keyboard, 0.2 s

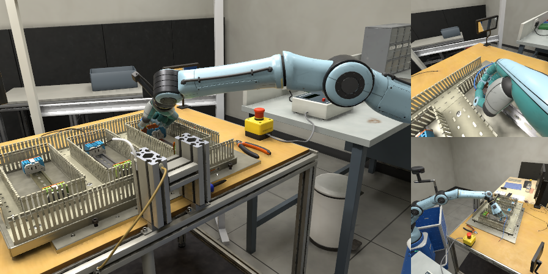R -210 359 1037, -60 77 22, 35 1 94, 0, tips 21 48 129, 24 62 130, 8 54 75, -12 51 67, -26 50 61. Camera 436, -1 36 93, 100 3 0

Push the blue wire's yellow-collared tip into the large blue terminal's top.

> d4 r3 s1
